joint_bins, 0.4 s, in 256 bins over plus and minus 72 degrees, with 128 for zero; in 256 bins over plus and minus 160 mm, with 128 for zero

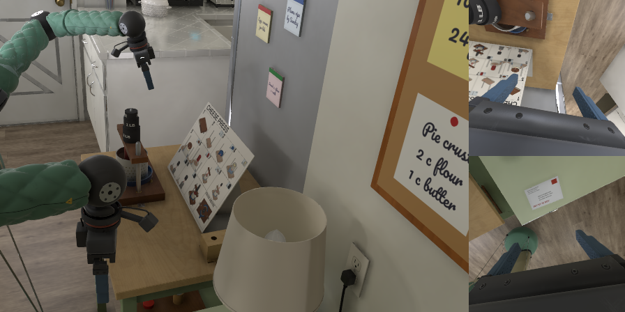R joints 20 115 -12 124 115 -85 26, 497 -548 303, 0 0 -100, 0 -100 0, 110. L joints 134 78 -111 126 -83 93 53, 594 426 326, 26 3 -97, -11 99 0, 110. Torso joints 591. Base. Camera 564 -1275 968, 19 86 -48, 98 -17 9

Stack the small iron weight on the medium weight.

done
